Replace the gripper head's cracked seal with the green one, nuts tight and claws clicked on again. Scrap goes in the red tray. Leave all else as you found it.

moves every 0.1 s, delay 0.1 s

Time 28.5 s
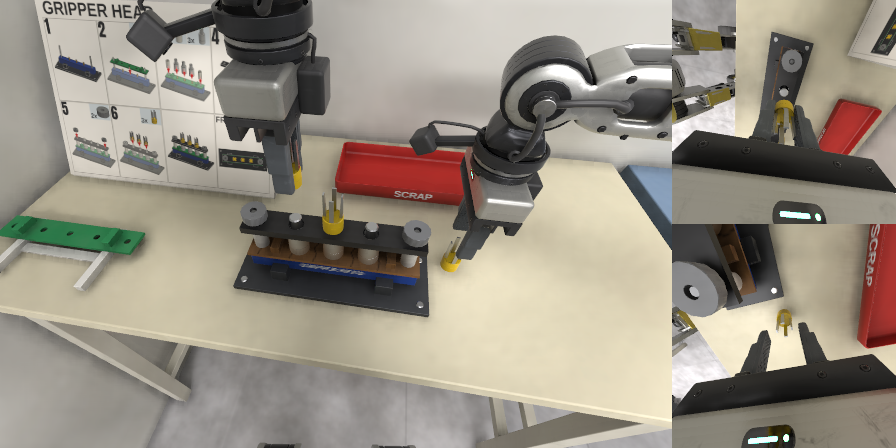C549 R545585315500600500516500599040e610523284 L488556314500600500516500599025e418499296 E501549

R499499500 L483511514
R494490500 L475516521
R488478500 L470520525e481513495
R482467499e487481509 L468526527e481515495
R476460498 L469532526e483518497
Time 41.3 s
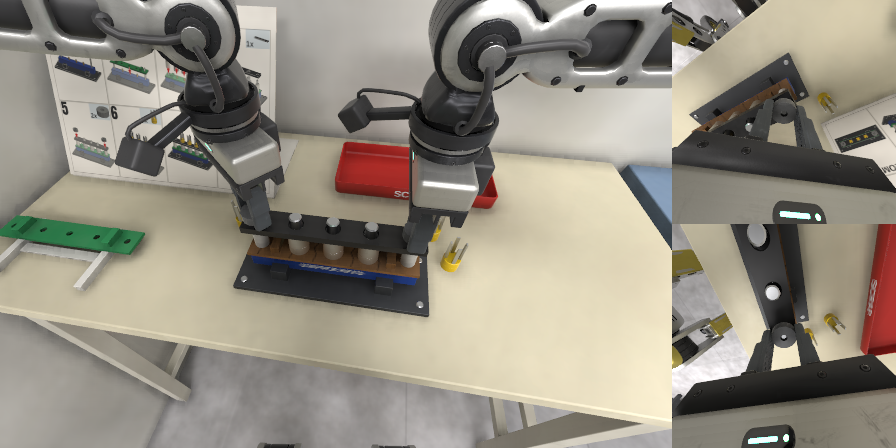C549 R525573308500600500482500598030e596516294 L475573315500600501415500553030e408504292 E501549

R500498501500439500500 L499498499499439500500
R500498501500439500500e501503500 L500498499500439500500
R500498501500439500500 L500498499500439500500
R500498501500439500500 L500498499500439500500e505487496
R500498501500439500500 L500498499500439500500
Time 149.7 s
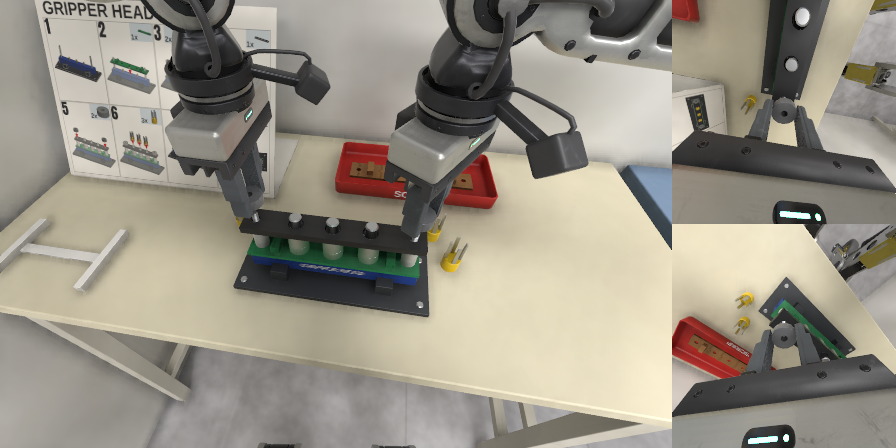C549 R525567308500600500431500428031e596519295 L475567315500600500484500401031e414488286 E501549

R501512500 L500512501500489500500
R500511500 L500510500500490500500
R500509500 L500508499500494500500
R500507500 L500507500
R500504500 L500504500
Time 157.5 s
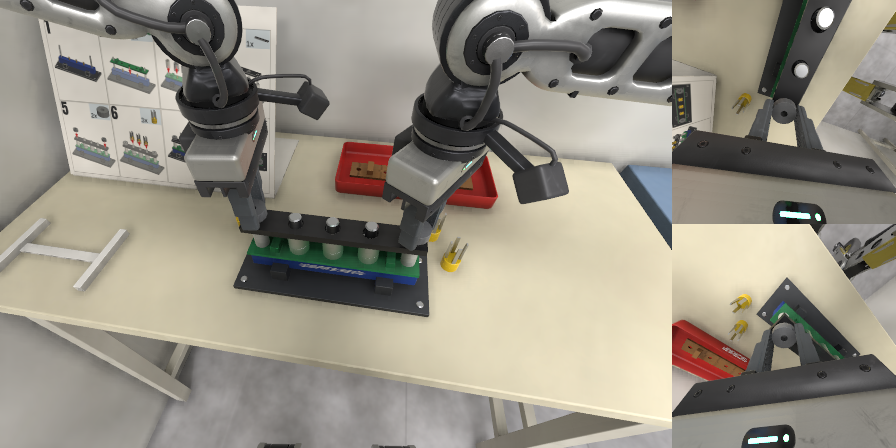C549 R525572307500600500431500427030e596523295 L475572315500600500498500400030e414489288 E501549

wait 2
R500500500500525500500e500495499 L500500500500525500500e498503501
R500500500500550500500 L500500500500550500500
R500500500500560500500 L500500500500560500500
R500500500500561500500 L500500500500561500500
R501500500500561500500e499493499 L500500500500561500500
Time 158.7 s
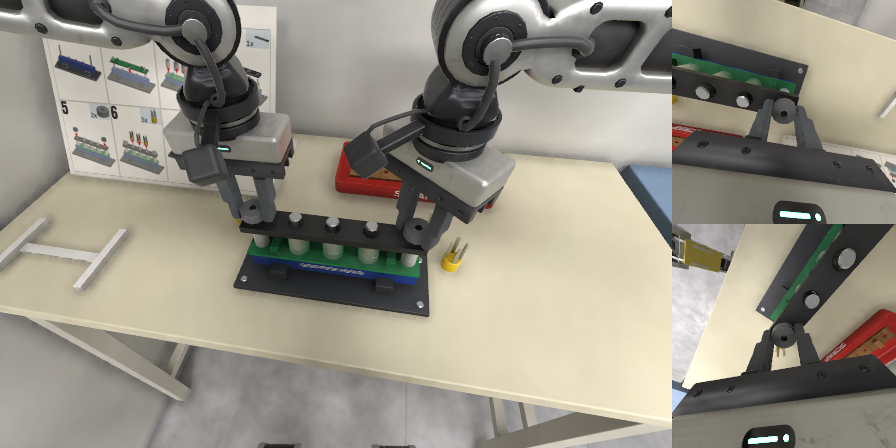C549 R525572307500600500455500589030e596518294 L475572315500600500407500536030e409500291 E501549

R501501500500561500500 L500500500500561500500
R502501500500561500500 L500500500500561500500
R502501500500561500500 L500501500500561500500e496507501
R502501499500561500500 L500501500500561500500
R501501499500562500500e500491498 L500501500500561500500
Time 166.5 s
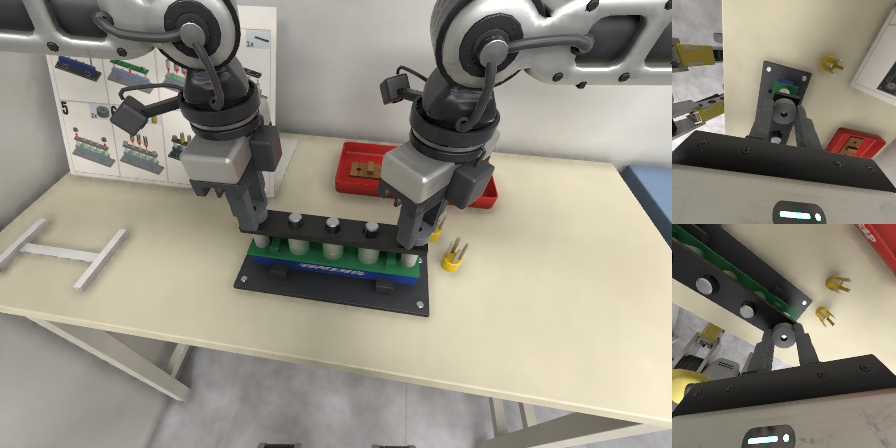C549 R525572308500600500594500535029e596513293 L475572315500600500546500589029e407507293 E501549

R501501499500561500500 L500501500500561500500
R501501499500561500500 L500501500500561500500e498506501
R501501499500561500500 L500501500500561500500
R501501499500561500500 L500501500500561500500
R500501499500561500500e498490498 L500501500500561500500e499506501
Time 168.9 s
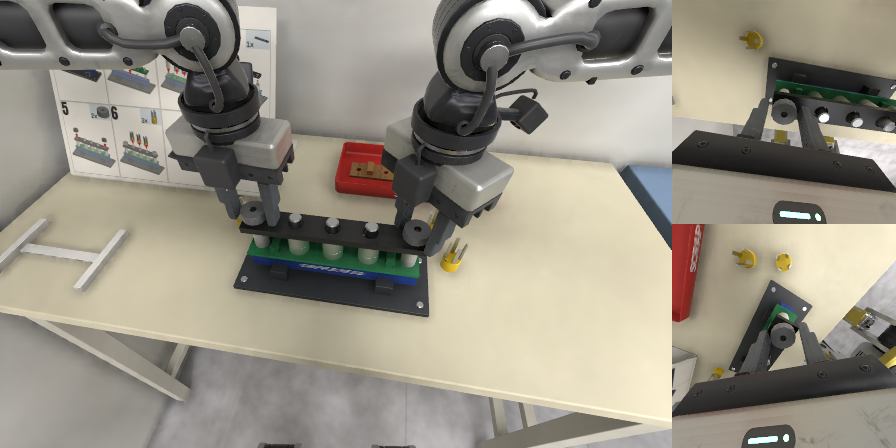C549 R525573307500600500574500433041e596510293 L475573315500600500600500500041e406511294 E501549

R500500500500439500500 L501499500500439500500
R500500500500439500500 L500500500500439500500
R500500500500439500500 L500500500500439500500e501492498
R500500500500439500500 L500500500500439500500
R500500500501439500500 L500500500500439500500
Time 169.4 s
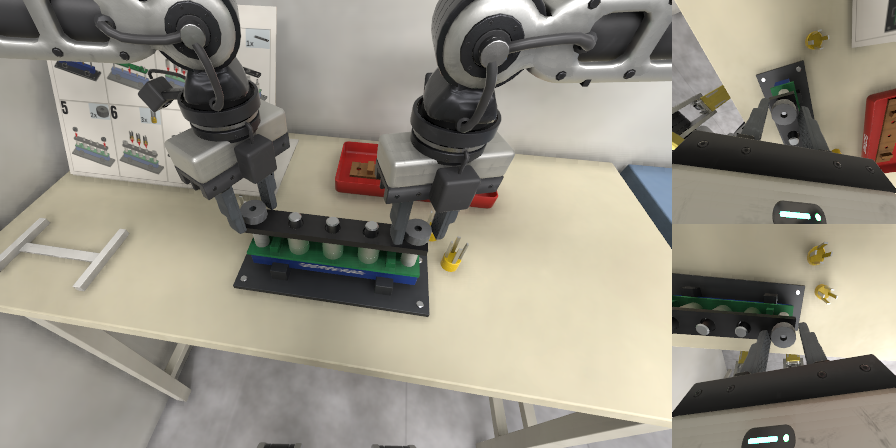C549 R525572308500600500588500547041e596514293 L475573315500600500533500594041e407507293 E501549

R500500500501439500500e501504500 L500500500500439500500e501491498
R500500500500439500500 L500500500500439500500
R500500500500439500500 L500499500500439500500
R500500500500439500500 L500500500500439500500e502490497
R500500500500439500500 L500500500501440500500
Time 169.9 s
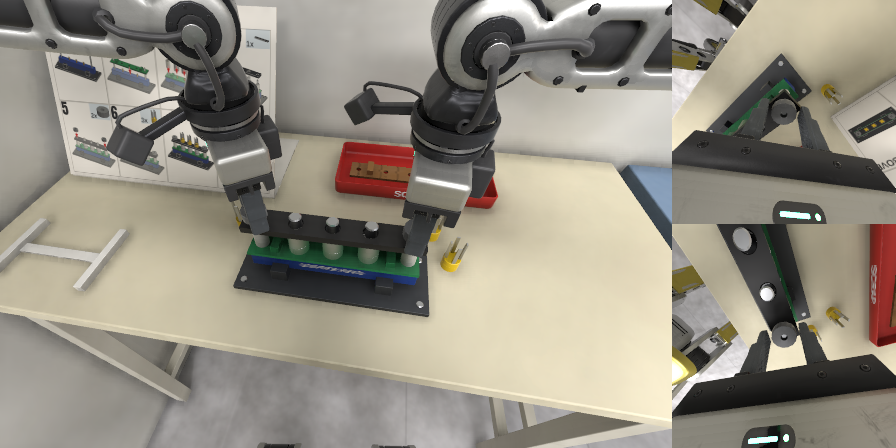C549 R525573307500600500495500600041e596517294 L475573315500600500429500570041e408503292 E501549

R500500500500439500500e499504501 L500500500500440500500
R500500500500440500500 L500500500500439500500
R500500500500440500500 L500499500500439500500
R501500500500439500500 L500499500500439500500e505487496
R500500500500439499500 L500500500500439500500
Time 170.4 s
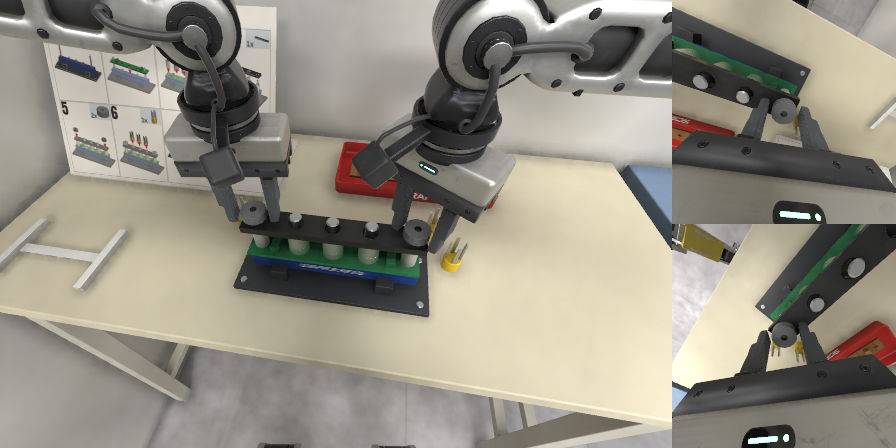C549 R525573307500600500413500550041e597520294 L475573315500600500402500478041e410497290 E501549

R500500500500439499500e499501501 L500500500500439500500
R500500500500439500500 L500500500499439500500
R500500500500439500500 L500500500500439500500e508486495
R500500500500443500500 L501500500500443500500
R500500500500464500500 L500500500500464500500
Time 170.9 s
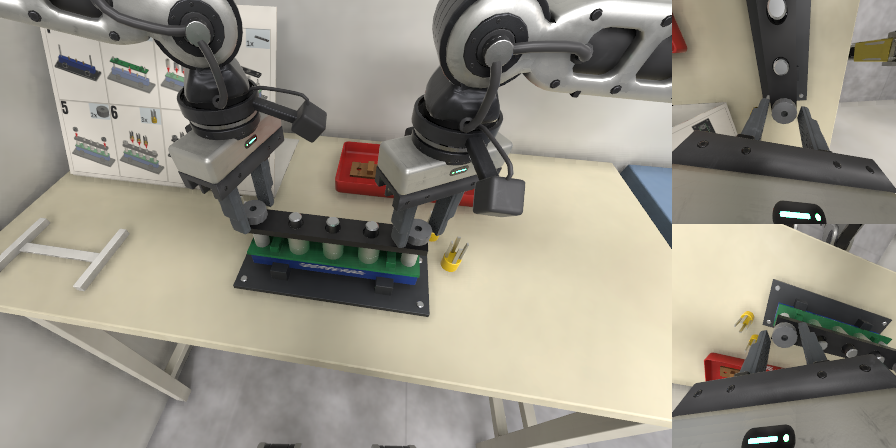C549 R525572307500600500423500436041e596522295 L475572315500600500486500401041e414490288 E501549

R500500500500486500500
L500500500
L500500500500500500500
hold
L500500500
R500500500500501500460 L500500500500500500460
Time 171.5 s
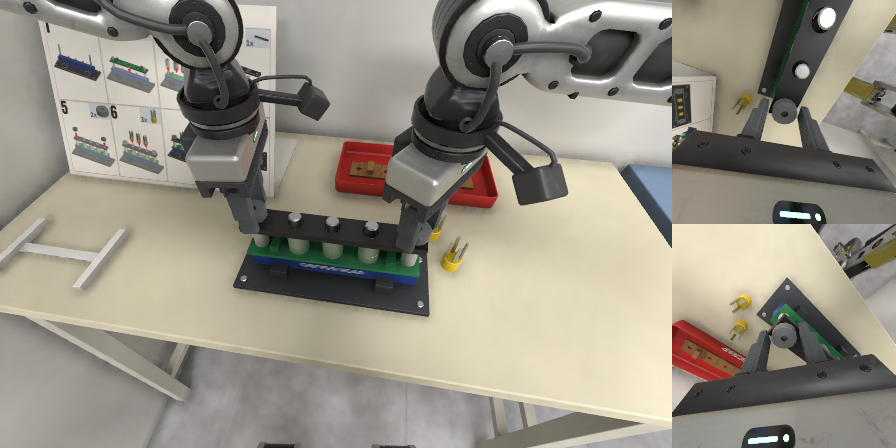C549 R525572307500600500431500427041e596522295 L475572316500600500498500400041e414489288 E501549

hold
R500500500500500500500
hold
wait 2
R500500500500525500500 L500500500500525500500
R500500500500550500500e501494499 L500500500500550500500
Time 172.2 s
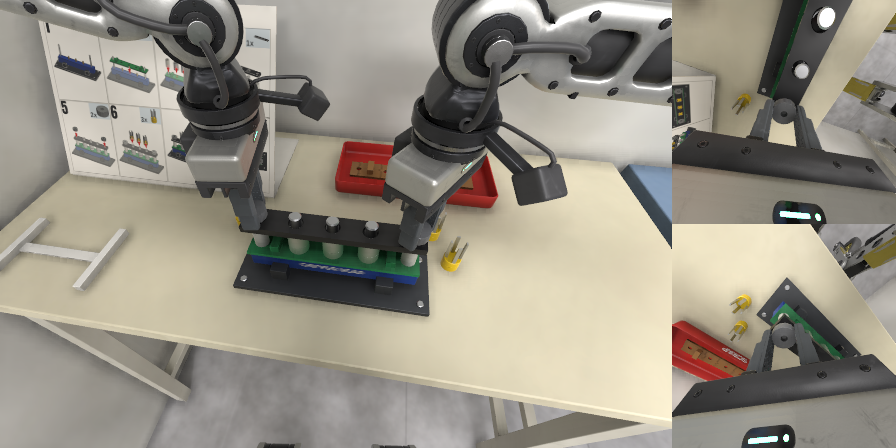C549 R525572307500600500429500430030e596522295 L475572315500600500495500400029e414490288 E501549

R500500500500560500500 L500500500500560500500
R500500500500560500500 L500500500500561500500
R500500501500561500500 L500500500500561500500e494511503
R501500501500561500500 L500500500500561500500
R501500501500561500500e500494499 L500500500500561500500
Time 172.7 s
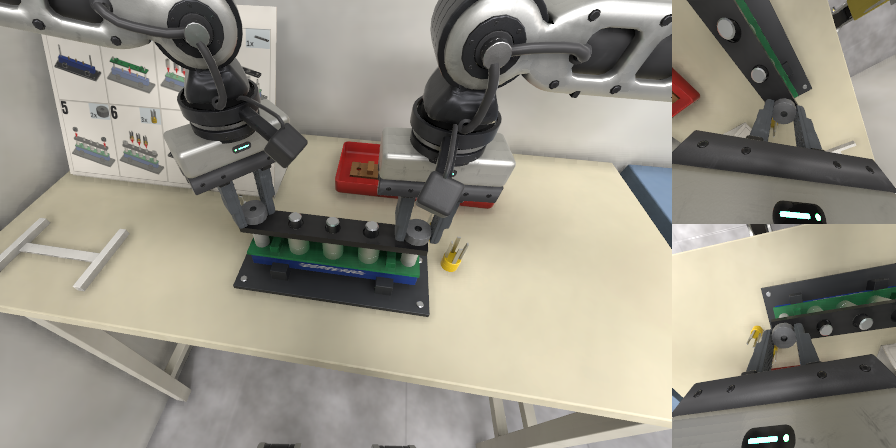C549 R525572307500600500409500542029e596520295 L475573315500600500405500470029e410497291 E501549

R501500500500561500500 L500500500500561500500
R501500500500561500500 L500500500500561500500
R501500500500561500500e501493498 L500500500500561500500e496508502
R501500500500562500500 L500500500500561500500
R502500500500561500500 L500500500500561500500
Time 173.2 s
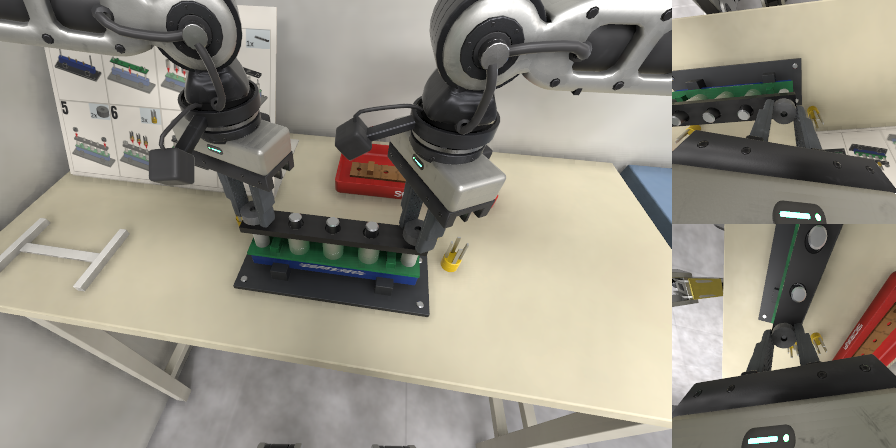C549 R525573308500600500498500600029e596517294 L475573315500600500431500573029e408503292 E501549

R502500500500561500500 L500500500500561500500
R502500499500561500500e500492498 L500500500500561500500e497507501
R502501499500561500500 L500501500500561500500
R501501499499561500500 L500501500500561500500
R501501499499561500500 L500501500500561500500e498507501
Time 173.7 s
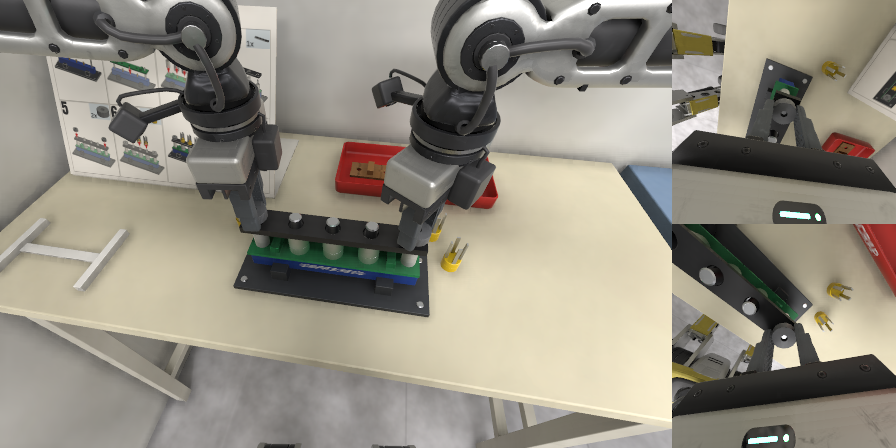C549 R525573308500600501589500545029e596514294 L475573315500600500536500593029e407508293 E501549

R501501499499561500500 L500501500500561500500
R501501499499561500500e499491498 L500501500500561500500
R501501499500561500500 L500501500500561500500
R501501499500561500500 L500501500500561500500
R500501499500561500500 L500501500500561500500e499505501
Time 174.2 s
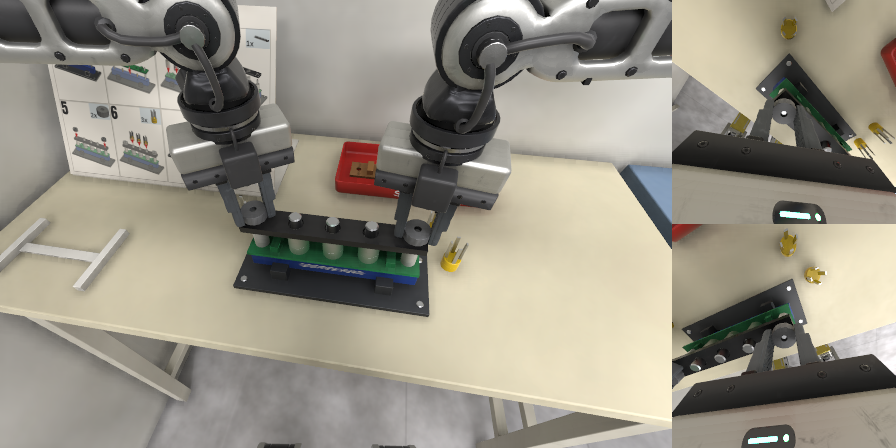C549 R525573308500600500579500439029e596510293 L475573315500600500600500509029e406512294 E501549

R500501499500561500500 L500501500500561500500
R500501499500557500500 L500501500500557500500
R500501499500536500500 L500501500500536500500
R500501499500513500500 L500501500500514500500
R500501499500502500500
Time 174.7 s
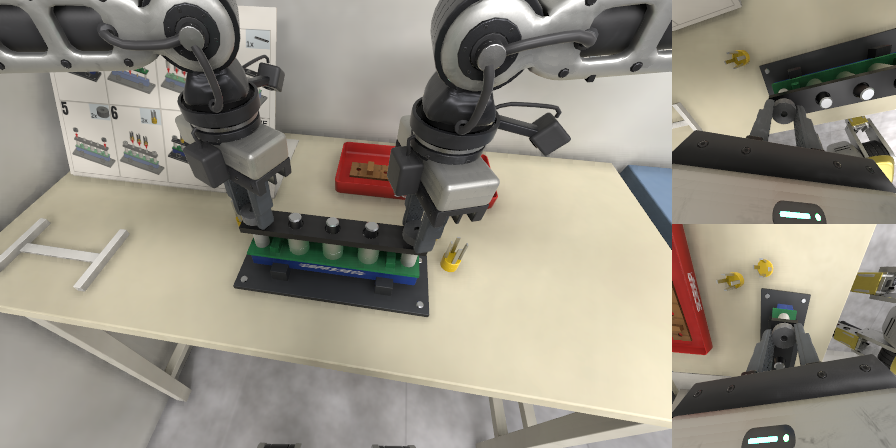C549 R525573308500600500515500401029e595507292 L475573315500600500577500437029e406514294 E501549

hold
R500501499500500500515 L500501500500499500515
R500501499500500500512 L500501500500499500512
hold
hold
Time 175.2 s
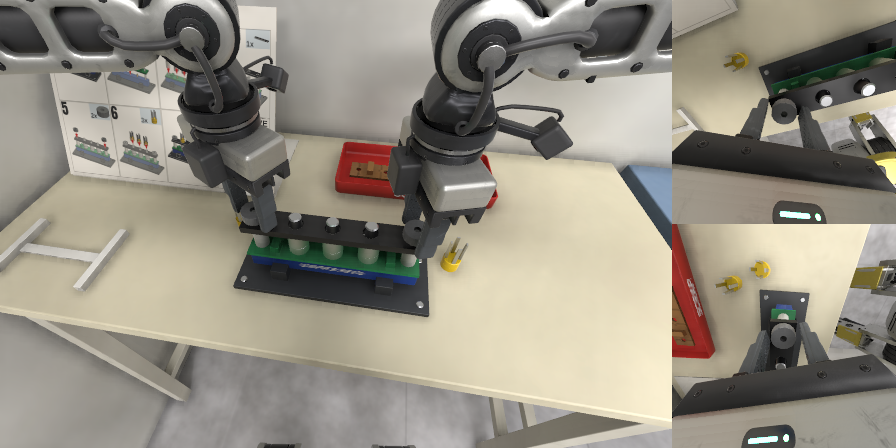C549 R525573307500600500514500401041e595508292 L475573315500600500577500437041e406514294 E501549

hold
hold
R500500501500475500500e500500500 L500500500500475500500e500495499
R500500501500450500500 L500500500500450500500
R500500500500439500500 L500499500500440500500
R500500500500439500500 L500500500500440500500e501492498
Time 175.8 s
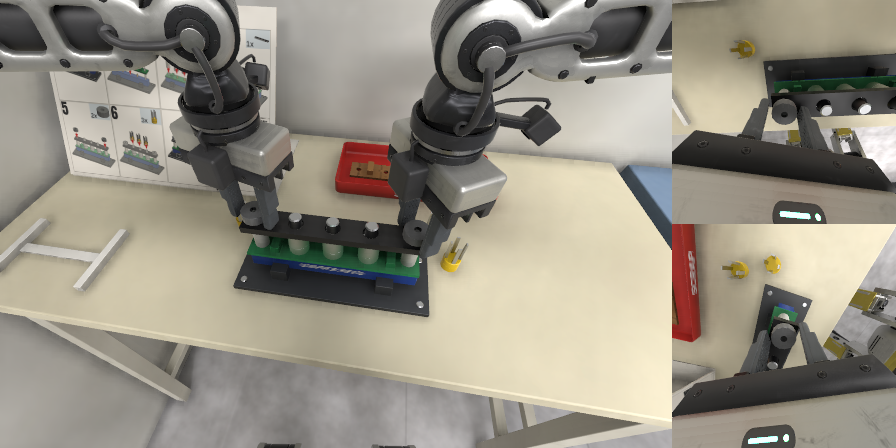C549 R526573308500600500557500418041e595509293 L475573315500600500598500478041e406513294 E501549

R500500500500439500500 L500500500500439500500
R500500500500439500500e501505501 L500500500500439500500
R500499500500439500500 L501500500500439500500
R500500500500439500500 L500500500500439500500
R500500500500439500500 L500499500500439500500e502491498
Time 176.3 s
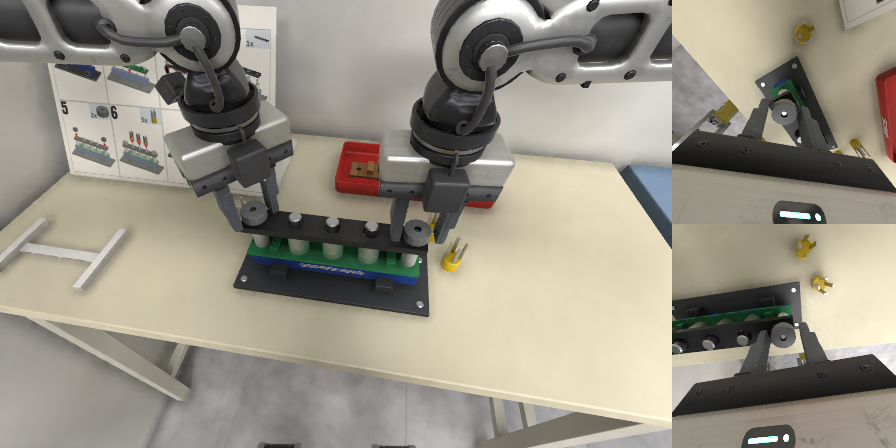C549 R525573307500600500596500527041e596513293 L475573315500600500553500585041e407509293 E501549

R500500500500439500500 L500499501500439500500
R500500500500439500500 L500500500500439500500
R500500500500440500500e501504500 L500501500500439500500e500491497
R500500500500440500500 L500500500500439500500
R500500500500439500500 L500499500500439500500
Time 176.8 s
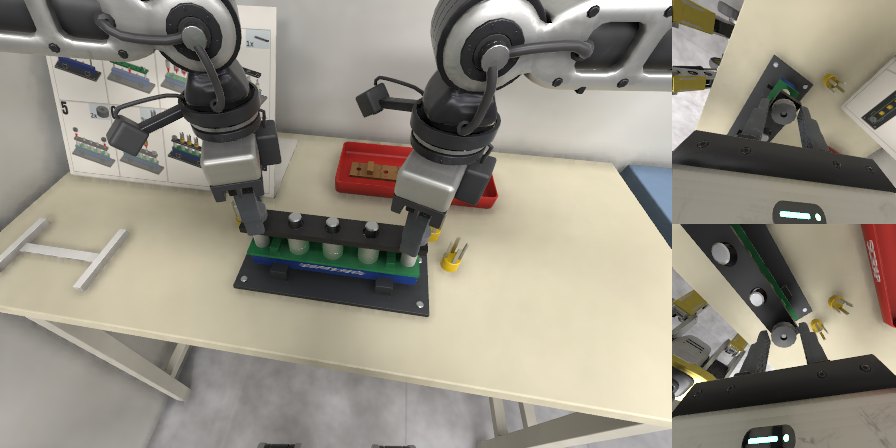C549 R525573307500600500529500596041e596516294 L475573315500600500457500590041e408504292 E501549

R500500500500439500500 L500500500500439500500
R500500500500439500500e500504501 L500500500500440500500e504488497
R500500500500439500500 L500500500500440500500
R500500500500439500500 L500499500500439500500
R500500500500439500500 L500500500500439500500
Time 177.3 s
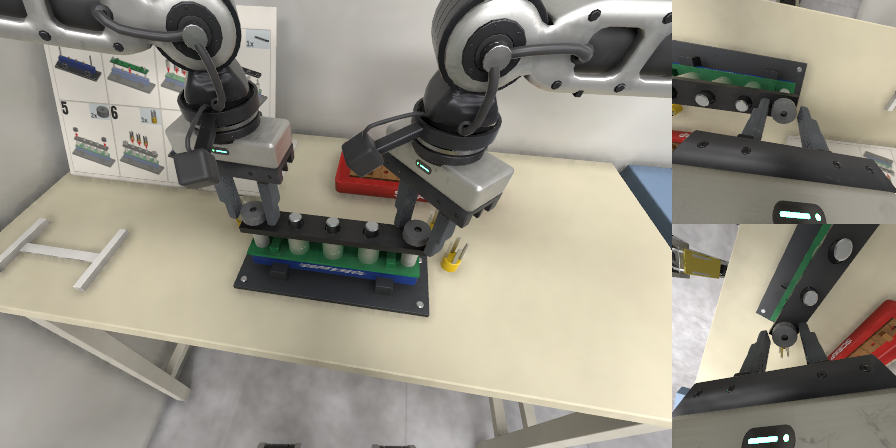C549 R525573307500600500419500559041e597520294 L475573316500600500401500489041e409499291 E501549

R500500500500439500500e499503501 L500500500500439500500e506487496
R500500500500439500500 L500500500500439500500
R500500500500439499500 L500500499500439500500
R500500500500439499500 L500500500499439500500
R500500500500443500500e501502500 L500500500499443500500
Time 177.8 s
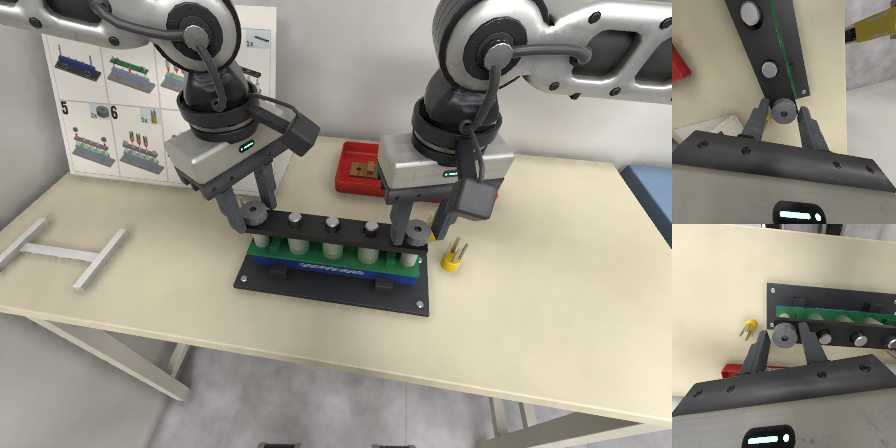C549 R525573307500600500407500463041e596522295 L475573315500600500456500410041e412493289 E501549

R500500500500464500500 L500499500500464500500
R500500500500487500500 L500500500500487500500
L500500500
hold
hold
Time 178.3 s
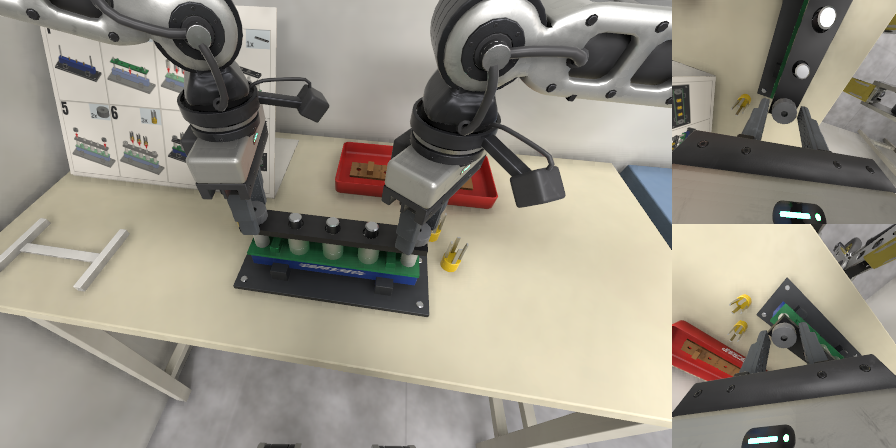C549 R525573308500600500431500428041e596522295 L475573315500600500498500400041e414491288 E501549

hold
R500500500500500500460 L500500500500500500460
hold
hold
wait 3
R500500500500524500500 L500500500500524500500
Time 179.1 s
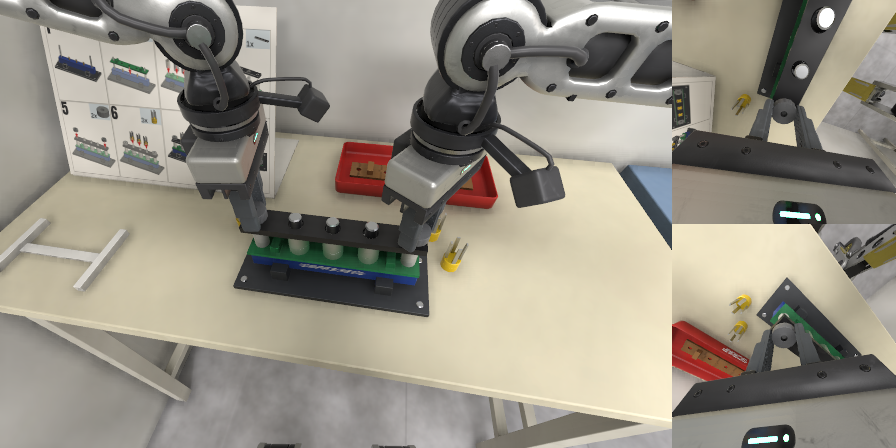C549 R525573307500600500431500428030e596522295 L475573315500600500498500400030e414491288 E501549

R500500500500549500500 L500500500500549500500e496509503
R500500500500559500500 L500500500500559500500
R500500500500559500500 L500501500500559500500
R501500500500559500500e500494499 L500501500501559500500
R501500500500560500500 L500501500501560500500
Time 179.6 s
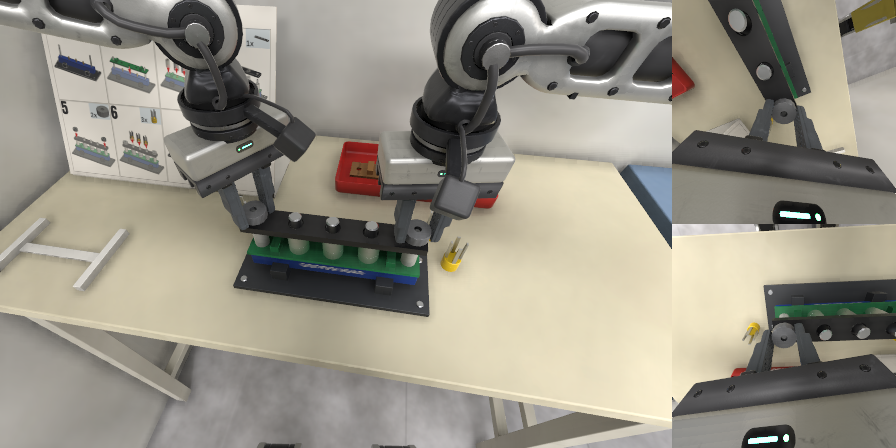C549 R525573307500600500404500529030e596521295 L475573315500600500410500457030e411497290 E501549

R501500500500560500500 L500501500500560500500
R501500500500560500500e500494499 L500501500500559500500e496509502
R501500500500559500500 L500501500500559500500
R501500500500559500500 L500501500500560500500
R501500500500560500500 L500501500500560500500
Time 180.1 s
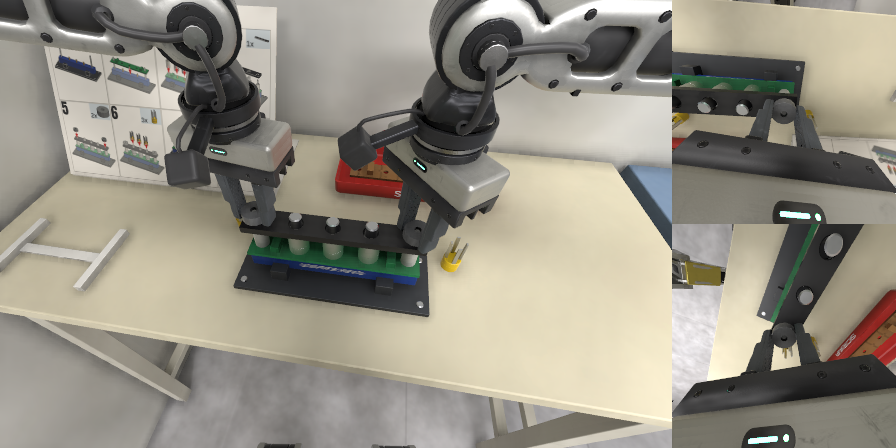C549 R525573308500600500482500598030e596518294 L475573315500600500421500561030e409502292 E501549

R501500500500560500500e501493498 L500501500500560500500e497508502
R501501500500560500500 L500501500500559500500
R501501499500560500500 L500501500500559500500
R501501499500560500500 L500501500500560500500e499508502
R501501499500559500500 L500501500500560500500
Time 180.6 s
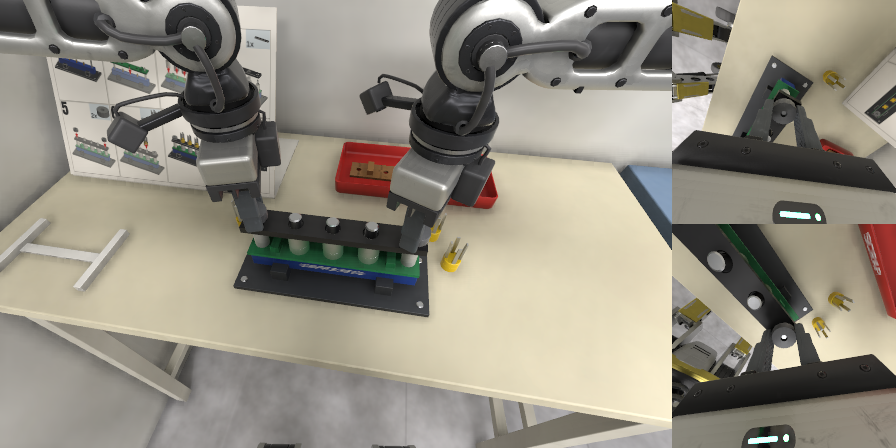C549 R525573308500600500580500561030e596515294 L475573315500600500518500598030e407507293 E501549

R501501499500559500500e500491498 L500501500500560500500
R501501499500559500500 L500501500500559500500
R501501499500560500500 L500501500500560500500
R501501499500560500500 L500501500500560500500e499506501
R501501499500560500500 L500501500500560500500
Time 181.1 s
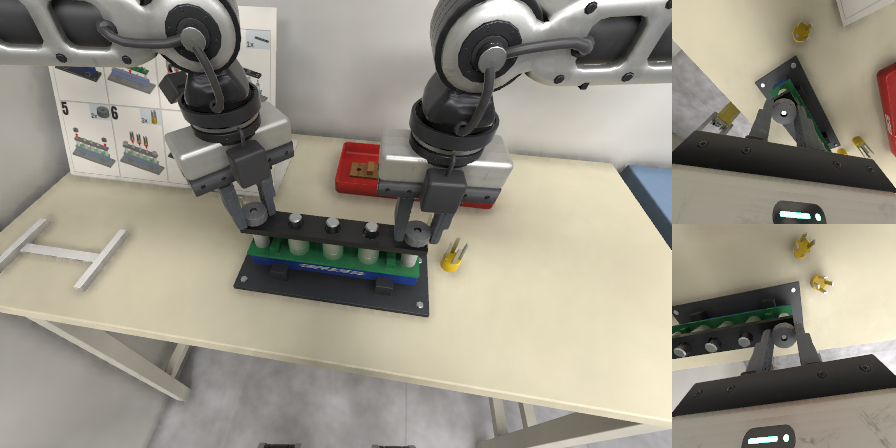C549 R525573308500600500591500459030e596511293 L475573315500600500595500531030e406511294 E501549

R500501499500557500500e499492498 L500501500500557500500
R500501499500537500500 L500501500500537500500
R501501500500516500500 L500501500500516500500
R501501500
hold
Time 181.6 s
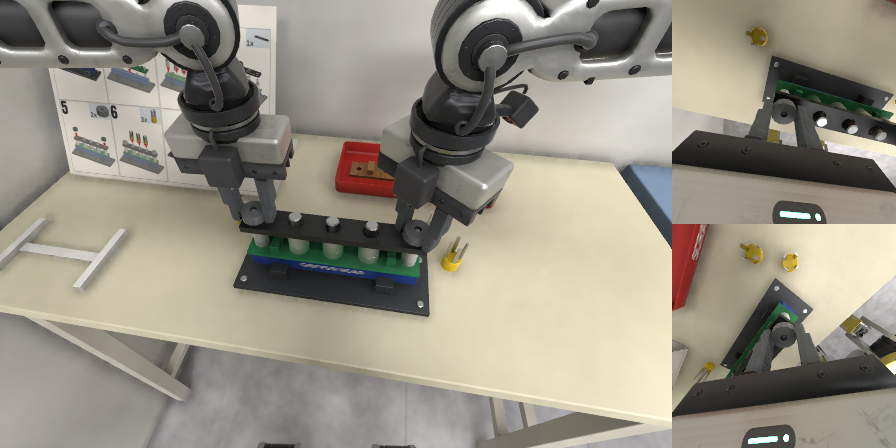C549 R525573308500600500565500424031e595509293 L475573316500600500599500489031e406512294 E501549

R501501500499503500500 L500501500500504500500
R501501500499514500500 L500501500500515500500
R501501500500524500500 L500501499500525500500
R501500499500519500500 L500501499500520500500e500499500
R500500499500508500500 L500501500500509500500
